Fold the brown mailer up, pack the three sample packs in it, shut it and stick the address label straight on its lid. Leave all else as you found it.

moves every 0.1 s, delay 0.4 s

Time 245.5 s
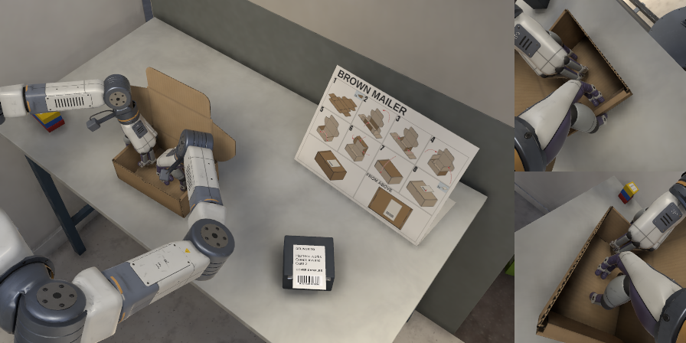C552 R443801474508599494419510558036t515521625i524572626m506572626r490540566l479539559e474739387 L412797496470593523425462555022t515462622i523425625m506425624r490456556l478459551e334733481

L504503501500500501500
L505502500
L505501500500500501500
L505500500
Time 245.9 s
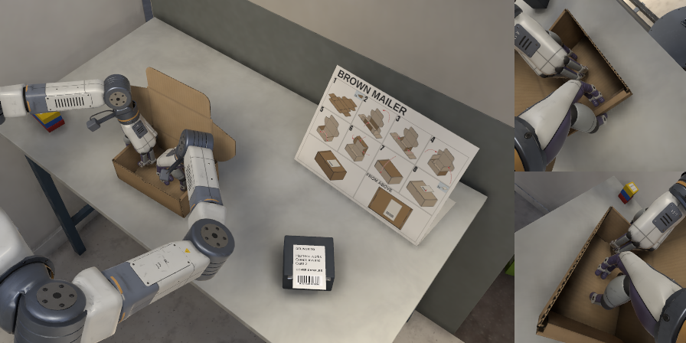C552 R443801474508599494419510558036t515521625i524572626m506572626r490540566l479539559e473739387 L412797496470593523425462555022t515462622i523425625m506425624r490456556l478459551e334733481

Rm501501501 L505499500
hold
hold
Rm500502501
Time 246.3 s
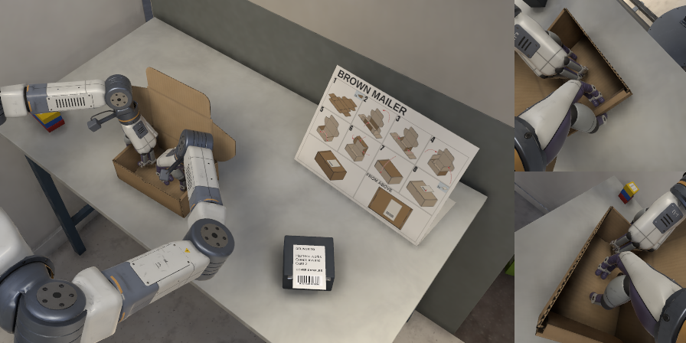C552 R443801474508599494419510558036t515521625i524572625m506572625r490540566l479539559e473739387 L412797496468592524426460554021t515462622i523426625m506425624r490456556l478459551e335733481

Li500508499
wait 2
Ri500522502 Li498506501m498506502
Ri500521502
Lm498506501
Rm500502501 L505500501
Lt503477490i500506499
Ri500522501
Lm500506499
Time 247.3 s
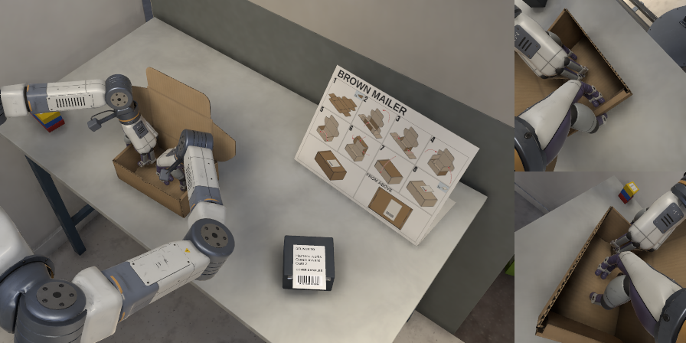C552 R443801474508599494419510558036t515521625i524572625m506572625r490540566l479539559e474739387 L412796496469592523426461554021t515462622i522426626m505426626r490456556l478459551e335733481

hold
hold
hold
Ri500522500 Lt503478490
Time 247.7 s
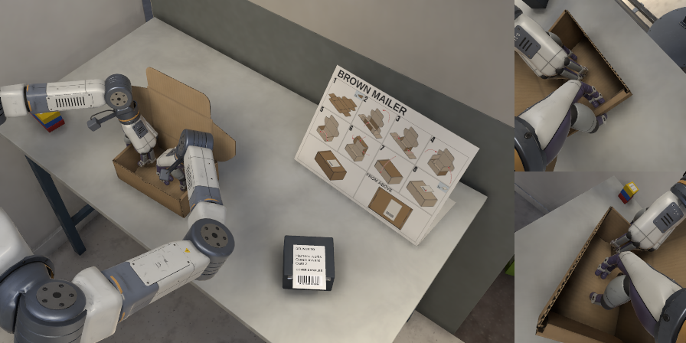C552 R443801474508599494419510558036t515521625i524572626m506572626r490540566l479539559e474739387 L412796496469592523426461555021t515462623i522426626m504426626r490456556l478459551e335733481

Ri500523500 L505500501500500500500t501489497i500503500m500503500
L505500502499500499500t500501500i500499500m500499500e500496502
L504499502t500502500i500497500m500497500
L504498502t500504500i500495500m500495500
L503496502t500512500i500495499m500495499r500502502l500501501
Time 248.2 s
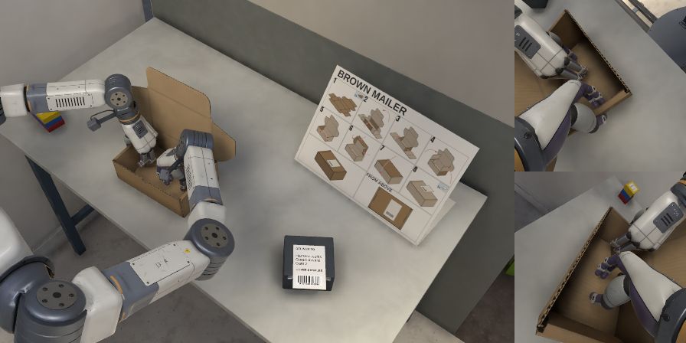C552 R443801474508599494419510558036t515521625i524572625m506573625r490540566l479539559e474739387 L412796496469592523426461555021t515462623i522426626m504427626r490456556l478459551e335733481

Ri501522501m500501501 L503496502t500515500i501501499m501500499r500501504l500501503
L502498503t500516500i501504499m501503499r500502507l501503504
L501500504t500508501i501506500m502505500l501501505
Rm500500501 Lt500502501i501505500r500500503
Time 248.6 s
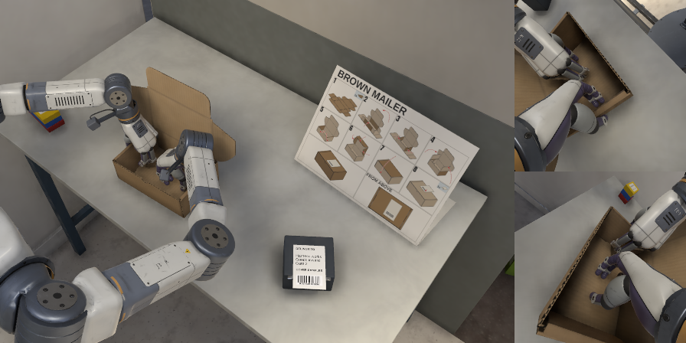C552 R443801474508599494419510558037t515521625i524572625m506573625r490540566l479539559e474739387 L413795496470593522425463555029t515467623i522423626m504423626r490457556l478459551e334731481

Lt500498501m502503500r500500502l500500502
Li500503499r500500502l500500502
Lm501502499
Rm500500501 Ll500500502
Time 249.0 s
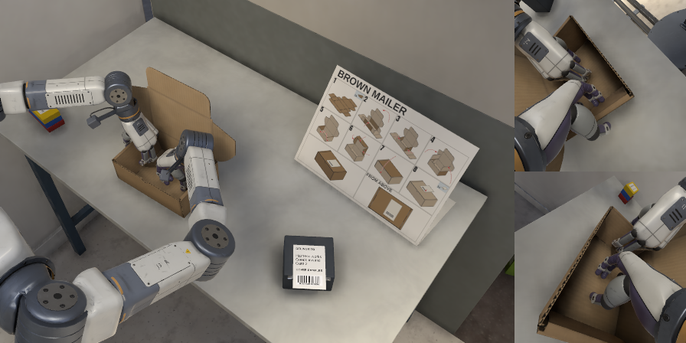C552 R443801474508599494419510558037t515521625i524573625m506573625r490540566l479539559e474739387 L413794495470593523425462555044t515483624i523424625m505424625r490459562l479461555e335731482

Lt500494500i500501500m499501500r500501501
Rm500499501 Li500499500r500501501
Lm499500500
Lt500495500
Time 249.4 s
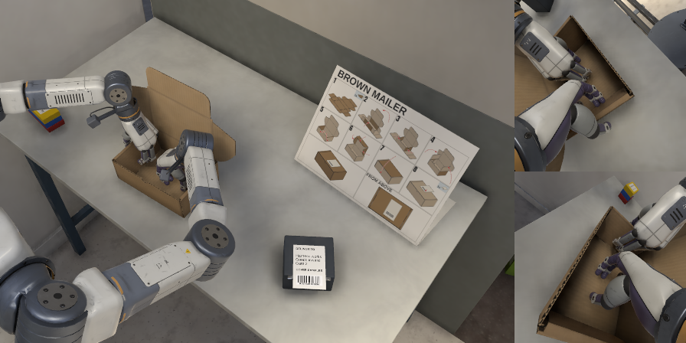C552 R443801474508599494419510558037t515521625i524572625m506573625r490540566l479539559e474739387 L413793496470593523425462555040t515481625i524427625m507426626r490459565l479461558e334731482

Lt500495500
Lt500495500i500499501
Ri501522501 Lt500495500
Lt500500499
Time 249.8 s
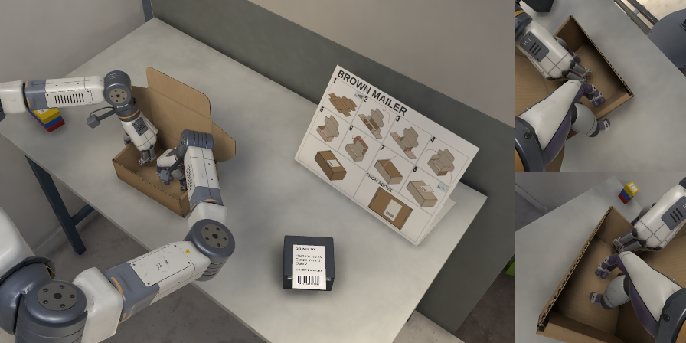C552 R443801474508599494419510558037t515521625i524572625m506573625r490540566l479539559e474739387 L413793496470593523425462555035t515476625i524426625m506426625r490460566l478461559e334731482

Lt501489497i499506499m500506499r500500499l500500499
Lt502478492i499512497m500512496r500500497l501500497
Lt503472489i498516496m499516495
Ri501522501 Lt503476490i499512497r500500497
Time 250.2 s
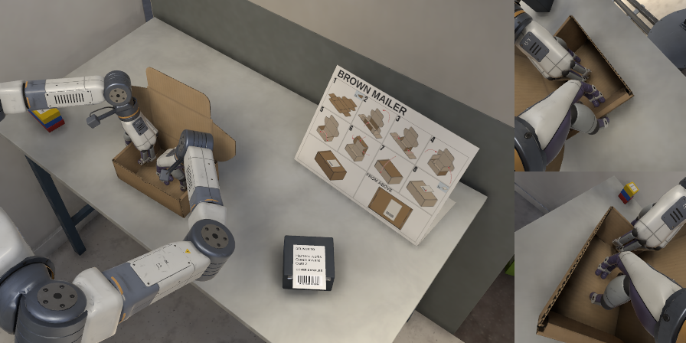C552 R443801474508599495419510558037t515521625i524572625m506573625r490540566l479539559e474739387 L413793496470593523425462555030t515470625i524424626m506426625r490460566l478461559e334731482

Lt503476490i499511497m499514495r500500497l501499498
Ri501522501m499499501 Lm500512496l501499498
Lt502477490i499509498r500500497l500500498
L504502501t502476490r500500497l500500498
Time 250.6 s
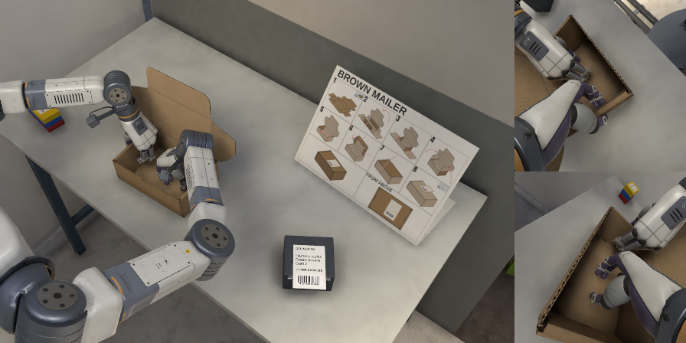C552 R443801474509599494419510558036t515521625i524572625m506572625r490540566l479539559e474739387 L413794496470593522425462555015t515463622i523433624m506432624r490460563l479461557e334731482

Lm500510497l500500498
Rm500500501 Lt502476489i499507498r499499498l500499498
Lr499499498
Rm500501501 Ll500499499
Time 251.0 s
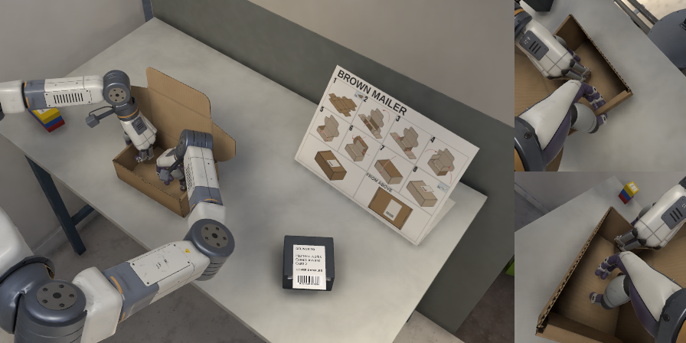C552 R443801474509599494419510558036t515521625i524572625m506572625r490540566l479539559e474739387 L413794496470593522425462555010t515462622i523436624m506436623r491460559l479460554e334731482

Lm500508496r500499499l500499499
Ri501523501
Lr500499499l500499499
Lr500499499
Rm501502501 Li500505499
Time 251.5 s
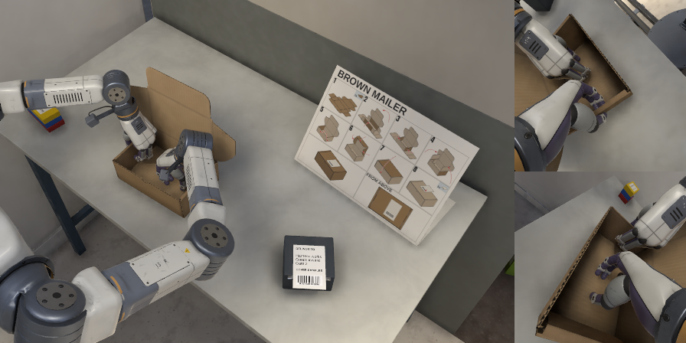C552 R443801474509599494419510558036t515521625i524571625m506572625r490540566l479539559e474739387 L412794496470593522425462555008t515460622i522438623m506438623r490459557l478459552e334731482

Lr500499499
hold
L505503500t501477489
Rm500502500 L504504500
L504505501m499507497
L503507501
L503509501
